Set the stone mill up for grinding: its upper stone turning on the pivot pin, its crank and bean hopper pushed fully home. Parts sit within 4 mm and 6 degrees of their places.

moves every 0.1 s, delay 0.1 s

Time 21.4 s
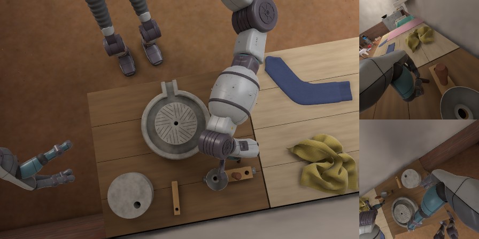C582 R422697247581549531477576439119t521486652i530630654m506630654e314714313 L559772252502599486402499482001t524459633i527429635m509445584e562720365

L500496498
hold
hold
Li500503498
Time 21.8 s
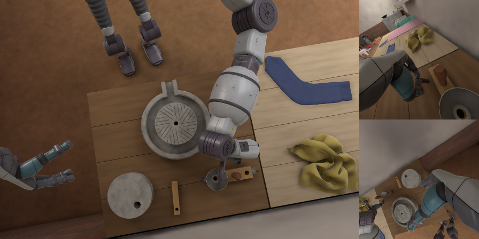C582 R422697247581549531477576439119t521486652i530630654m506630654e314714313 L559771252502599486402499482001t524459633i527429635m509445584e562720365

Lt501497499i501504498
Lm500500499
Lm500500498
Lt500496499
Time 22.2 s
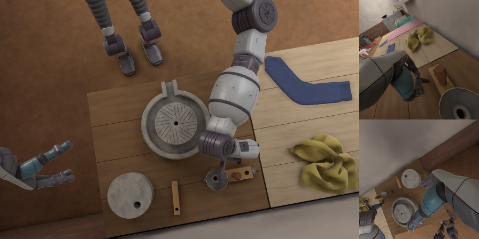C582 R422697247581549531477576439119t521486652i530630654m506630654e314714313 L559771252502599486402499482001t525459633i527429635m509445584e562720365

Lm500500498
L500499501
L500497504501504499500e506495503
L499495507503507498500e509493505
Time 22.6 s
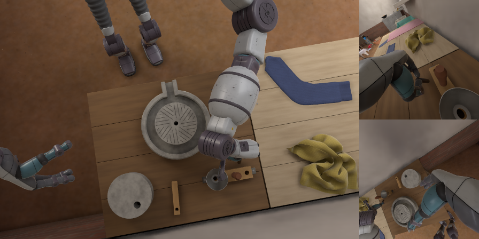C582 R422697247581549531477576439119t521486652i530630654m506630654e314714313 L559770252502599486402499482001t525459633i527429635m509445581e562720365

L498493509504510497500e510493507
L497493510504511496500e511494508
L497492508505512496500
L496493507505513496500
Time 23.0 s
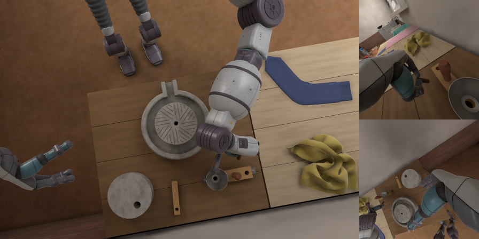C582 R422697247581549531477576439119t521486652i530630654m506630654e314714314 L558768256506599491400505497001t524459633i527429635m509445581e567717368

L496493505506515496500
L496493504506516495500
L496493503506516495500
L495494504506515495500
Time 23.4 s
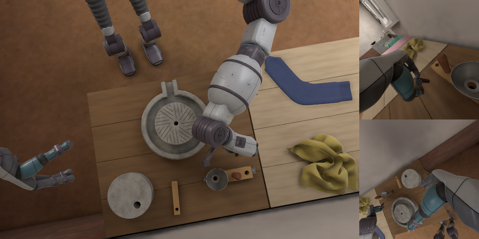C582 R422697247581549531477576439119t521486652i530630654m506630654e314714314 L556765258511599498403512519001t524459633i527429635m509445581e570713370

L495494504506515495500e510487504
L495493504506516496500
L496493504506516496500
L495493504506516495500
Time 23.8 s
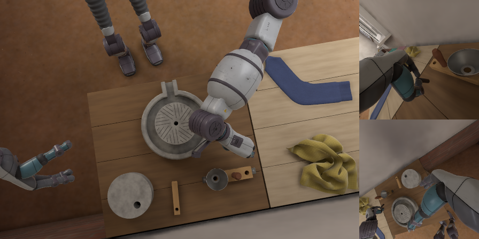C582 R422697247581549531477576439119t521486652i530630654m506630654e314714314 L555762260519598503410516542001t524459633i527429635m509445581e574709371

L494492503506516495500
L495494504506516495500
L495494504506516496500
L495493505506516495500e509486505
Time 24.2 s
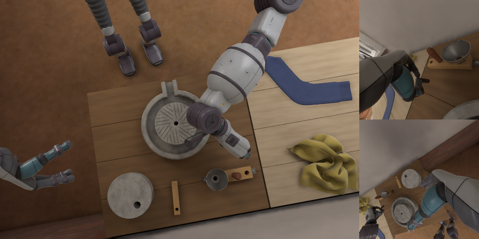C582 R422697247581549531477576439119t521486652i530630654m506630654e314714314 L553759262528596507424518563001t524459633i527429635m509445581e578705373

L495493505506516495500
L495493504506516495500
L495494504506516496500
L495494505506516496500
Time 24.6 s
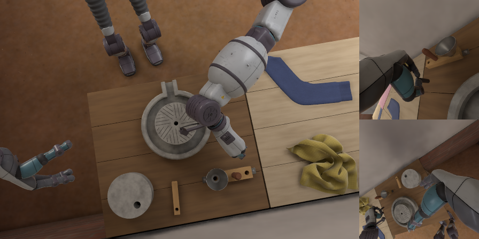C582 R422697247581549531477576439119t521486652i530630654m506630654e314714314 L551756263537593508442516580001t524459633i527429635m509445581e581700376

L496494505506516495500
L495493504506515495500e508487505
L496494504506514496500e507487504
L496495504505512497500e506490505
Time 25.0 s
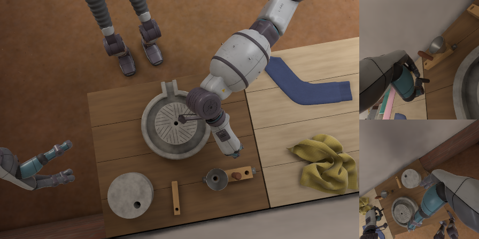C582 R422697247581549531477576439119t521486652i530630654m506630654e314714314 L550754265545589506463512592001t524459633i527429635m509445581e584696378

L497496503504510498500e505493505
L498497502503507498500
hold
L500499500500501500500
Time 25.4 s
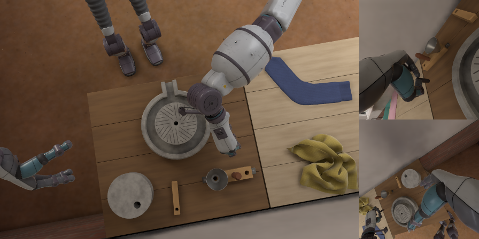C582 R422697247581549531477576439119t521486652i530630654m506630654e314714314 L549752266549587505475508597001t524459633i527429635m509445581e586692380

L500500500
hold
hold
hold
L491492503500504500500
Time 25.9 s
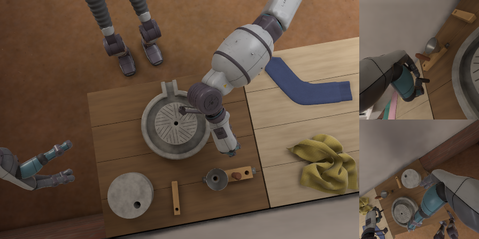C582 R422697247581549531477576439119t521486652i530630654m506630654e314714314 L549752266549587505476508597001t524459633i527429635m509445581e586692380

L481485506500508500500
L472480510500511500500
L467481512501513500500e504490502
L463486513501515500500e503491501
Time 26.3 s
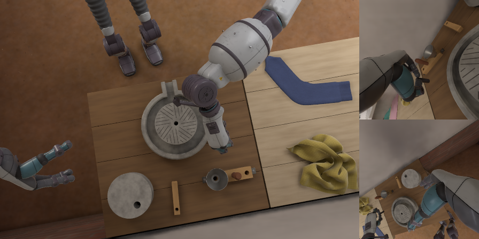C582 R422697247581549531477576439119t521486652i530630654m506630654e314714314 L540746269549587499488508599001t524459633i527429635m509445581e587691381

L461492513501516500500e502495501
L460498514501517500500e501499501
L460499514501517500500
L460500515501517500500
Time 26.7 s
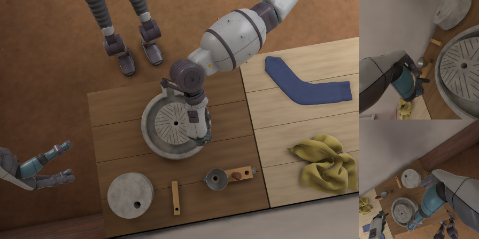C582 R422697247581549532477576439119t521486652i530630654m506630654e314714314 L524743274549587488511507599001t524459633i527429635m509445581e588688381

L461500514501516501500
L465502512501514501500e498499497
L470503510501513500500
L475504509501511500500
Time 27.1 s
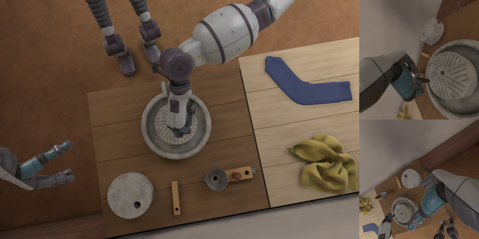C582 R422697247581549531477576439119t521486652i530630654m506630654e314714314 L510743278546587480530506595001t524459633i527429635m509445581e587689380

L478506508501509501500
L482507506500508501500
L485507505500507500500
L491504504
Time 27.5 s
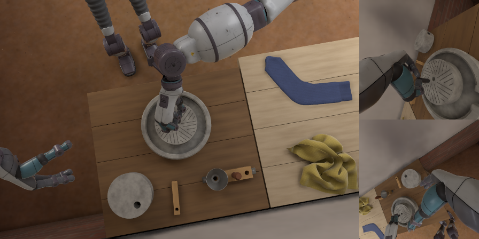C582 R422697247581549531477576439119t521486652i530630654m506630654e314713314 L499746281542587473545506589001t524459633i527429635m509445581e587690379

hold
L500500500
hold
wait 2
L499505498
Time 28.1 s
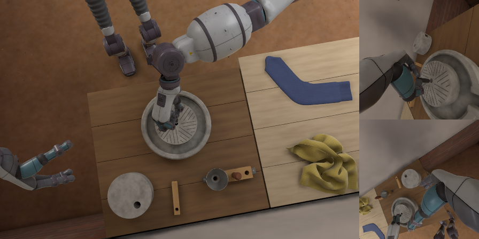C582 R422697247581549531477576439119t521486652i530630654m506630654e314713314 L498747282542587473547506588001t524459633i527429635m509445581e586691379

L499509496500500499500
L499509497
L499505499
L500503500
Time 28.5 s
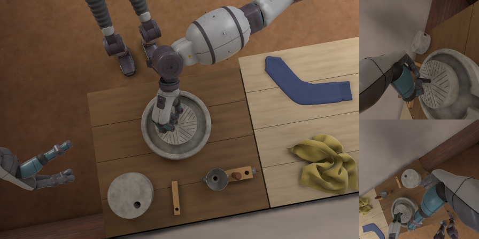C582 R422697247581549531477576439119t521486652i530630654m506630654e314713314 L497750281542586473547505588001t524459633i527429635m509445581e585692378

L500502500
L500502500e501497499
L500502500
L500503500
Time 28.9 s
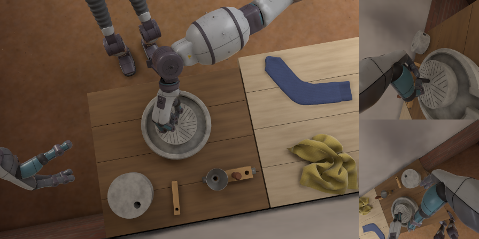C582 R422697247581549531477576439119t521486652i530630654m506630654e314713314 L497751281542586472547505588001t524459633i527429635m509445581e585693378

L500504500
L500506500
L500507500
L499511500
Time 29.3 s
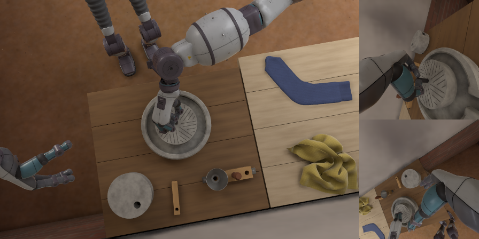C582 R422697247581549531477576439119t521486652i530630654m506630654e314714314 L497753281542586473547505588001t524459633i527429635m509445581e585693378

L500514500
L500513500
L500508501
L500503500
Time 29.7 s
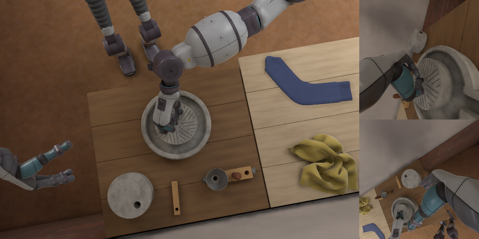C582 R422697247581549531477576439119t521486652i530630654m506630654e314714314 L497758281542586473547505588001t524459633i527429635m509445581e584696379

hold
hold
L500501500
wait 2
R502504497502504499500 Lt500498499i500502499
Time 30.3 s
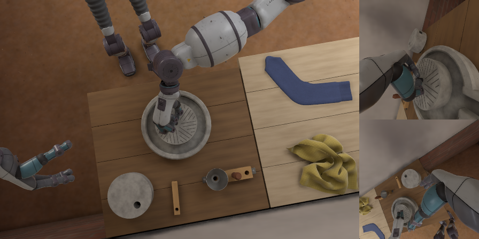C582 R422697247581549531477576439119t521486652i530630654m506630654e314714314 L497758281542586472547505588001t524459633i527429635m509445581e584697379

R505509493504507499500 Lt501500500i500501500
R507514489506511498500 Lt500501500i500499500
R509517486507513498500 L499498501
R512521483508515498500 L494488504t500502500i500498500
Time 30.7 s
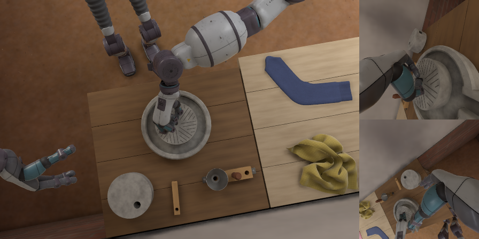C582 R424700244585547526473579445119t521486652i530630654m506630654e316715314 L497758281542586473547505588002t524459633i527429636m509445581e584697379

R514523481508515498500 L490478506t500502500i500498500m500500501e499490492
R514524480508516498500 L488474502502497502500t500505500i499493500m500501505e496488486
R514525480508516498500 L489477496505493505500t500508501i499491500m500500507e493490482
R514524480508515498500 L492484489507489508500t500510501i498489499m500500507
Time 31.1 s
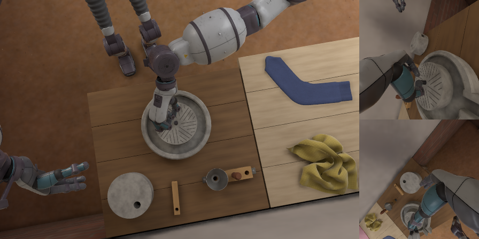C582 R429709236590541513466586462119t521486652i530630654m506630654e322721313 L494751283542587474545505589006t524462633i527425636m509445583e584694376

R514524481508515498500 L495490484508487509500t500510501i498489500m500500506
R512520484508515498500 L498493482509486510500t500506500i499493500m500500504
R510516488507514498500 L497493482509486510500t500502499
R507511491505511498500 L497493482508486509500m500500501
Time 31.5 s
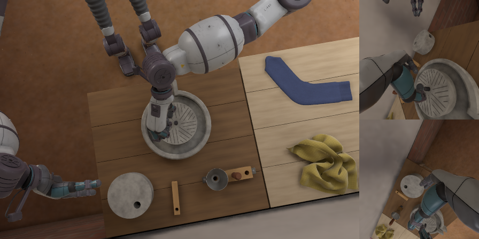C582 R435718228593538498463591481119t521486652i530630654m506630654e329726311 L491746278533594490529500596024t524473634i525412635m509446592e579693369

R505508494503508499500 L497492481508486509500t500499499m500500501
R502504496502504500500 L497492480508486510500e487498483
L497492479508486510500e487497483
R500500500 L497492478508486509500
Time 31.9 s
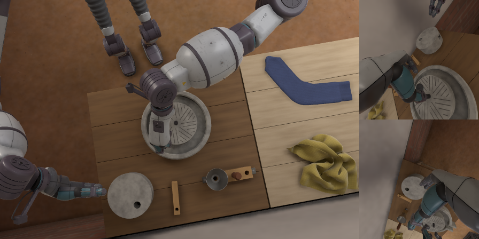C582 R437722224593536489463592490119t521486652i530630654m506630654e332729311 L489743271520598508509490599024t524473633i525411635m509446593e574693362

L497492478508486509500
L497491477508486510500
L496491476508486510500
L497492476508486509500
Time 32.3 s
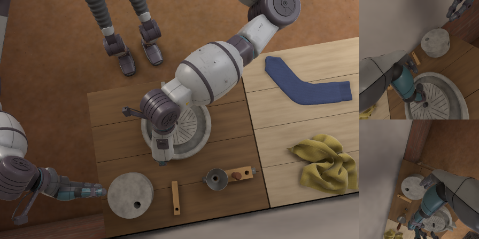C582 R437722224592537489462592490119t521486652i530630654m506630654e332729311 L487740262502598522492478597024t524473633i525411635m509446593e568693355

L496492476508486509500
L497491476508486509500
L496491476508486510500e483497485
L496492476507486510500
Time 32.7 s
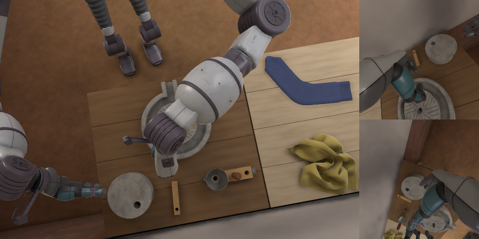C582 R437722224592537489462592490119t521486652i530630654m506630654e332729311 L485736253483593533476464590024t524473633i525411635m509446593e560693347

L497492476507486509500
L497493477508486509500
L496492477508486509500
L496492477508486509500
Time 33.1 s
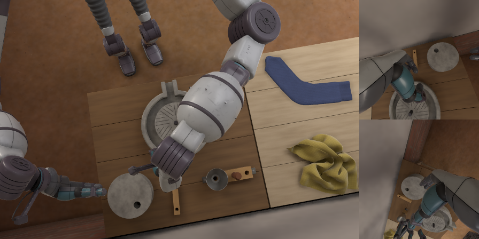C582 R437722224592537489462592490119t521486652i530630654m506630654e332728311 L483732243463585538465450579024t524473633i525411635m509446593e553692341

L497493478508485510500
L497493479507485510500
L497494481507486509500
L497494481508486509500
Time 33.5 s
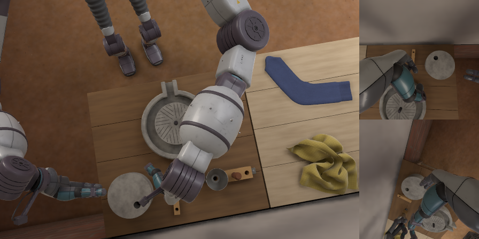C582 R437722224592537489462592490119t521486652i530630654m506630654e332728311 L480729234444573538458435564024t524473633i525411635m509446593e544692335

L497495482508486509500
L497495483508486510500
L498495484508486510500
L497495485508486509500e489496493
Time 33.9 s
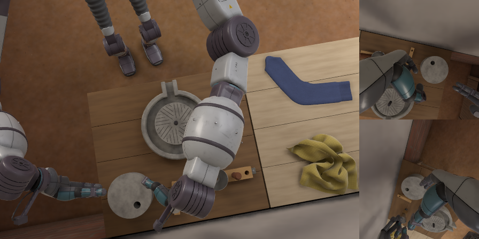C582 R437722224592537489462592490119t521486652i530630654m506630654e332728311 L478726226427560533457423547024t524473633i525411635m509446593e537691331

L497496486508486509500e490497495
L498496487507486509500e491499495
L498496488507487508500
L498498491506490507500
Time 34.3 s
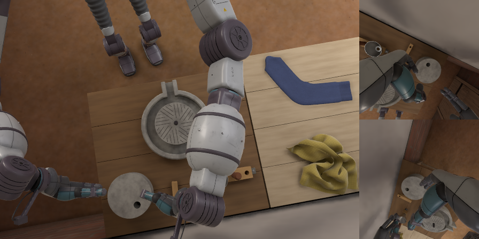C582 R437722224592537489462592490119t521486652i530630654m506630654e332728311 L476723219414546523461412529024t524473633i525411635m509446593e532690328

L498498494504493505500
hold
L500499499
L500500499500499500500
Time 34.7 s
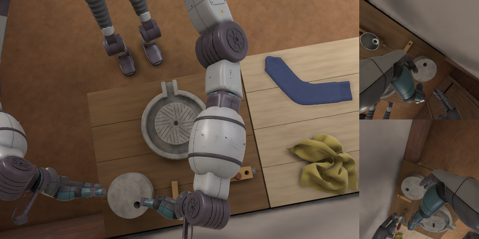C582 R437722224592537489462592490119t521486652i530630654m506630654e332728311 L476722216409538516465408519024t524473633i525411635m509446593e530690327

hold
L500501500500500500500
hold
Li500499500
Lt513494504i500489504m500500508
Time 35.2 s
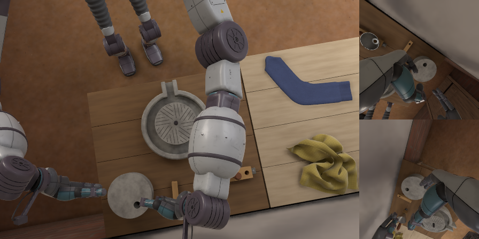C582 R437722224592537489463592490119t521486652i530630654m506630654e332728311 L476722216409538516465408519024t524473633i525411635m509446593e530690327

Lt541473503i502455508m498487538
Lt558450492i514427494m497435561
Lt548432471i520430477m499373525
Lt523446470i514460476m502383488
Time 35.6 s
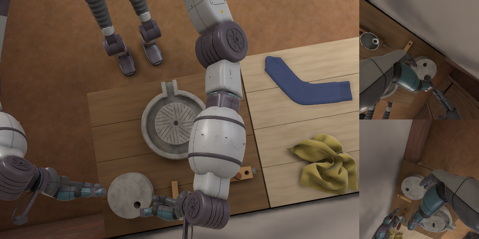C582 R437722224592537489462592490119t521486652i530630654m506630654e332728311 L476722216409538516465408519032t567448637i528363643m506427638e530690327

Lt502468480i509484484m503433465
Lt497489493i505494492m501479479
Lt497496498
hold
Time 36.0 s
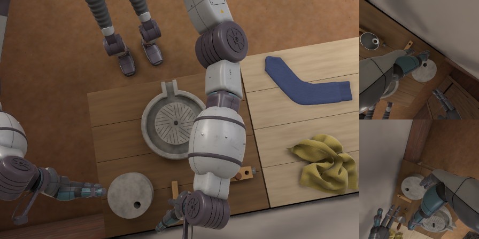C582 R437722224592537489462592490119t521486652i530630654m506630654e332728311 L476722216409538516465408519058t590394607i546321617m508309624e530690327

Rt502501501i500502499
Rt526512502i503514494m500508499
Rt559553495i509533481m501529493
Rt566591472i514540471m501545483
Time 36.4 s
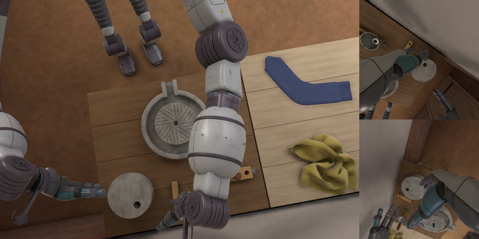C582 R437722224592537489462592490119t529490653i531634652m506632654e332728311 L476722216409538516465408519059t589392607i547320615m508306621e530690327

Rt538599456i513532471m502549471
Ri508518481
Rt493531482i503508490m501515484
Rt493513492
